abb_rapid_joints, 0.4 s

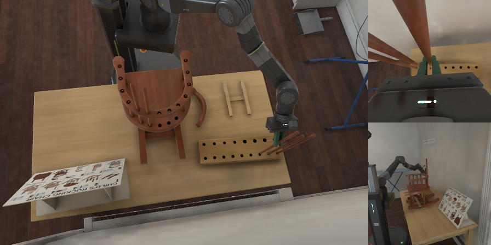R joints 34 68 44 -40 43 64, 660 -582 272, 17 -63 -76, -97 -26 1, 10. Torso joints 452. Base. Camera 231 -891 1303, 3 32 -95, 99 12 7
MoveAbsJ [34.1,67.6,43.9,-39.6,42.6,64.3], vmax, fine, tool0;
g_MoveTo 10.4;
Set_torso [452.3];
Set_base [0.0,0.0,0.0];

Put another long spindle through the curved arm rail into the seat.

MoveAbsJ [36.3,56.3,53.3,-38.4,44.2,62.9], vmax, fine, tool0;
g_MoveTo 0.4;
